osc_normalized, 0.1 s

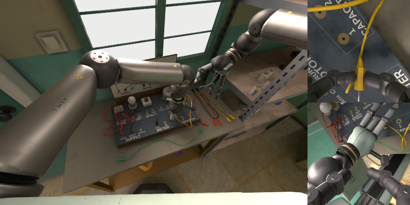R 548 -222 289, -26 68 -69, -18 -73 -66, 21, tips 0 -20 144, 23 98 133, 0 19 146, -23 103 129. L 523 -130 70, 5 -4 -100, -89 44 -6, 7, tips 0 15 130, 23 -78 145, 0 -10 131, -23 -78 145. Base. Head -1 50. Camera 133 -5 660, 64 -1 -77, -2 -100 0

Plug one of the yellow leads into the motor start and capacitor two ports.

[0.000, 0.000, 0.000, 0.000, 0.000, 0.000, 0.66, 0.000, 0.000, 0.000, 0.000, 0.000, 0.000, 0.000, 0.000, 0.000, 0.000, 0.000, 0.000, 0.002, 0.002, -0.044, 0.000, 0.000, 0.000, 1.00, 0.000, 0.000, 0.000, 0.000, 0.000, 0.000, 0.000, 0.000, 0.000, 0.000, 0.000, 0.000, 0.000, 0.000, 0.000, 0.000, 0.000]
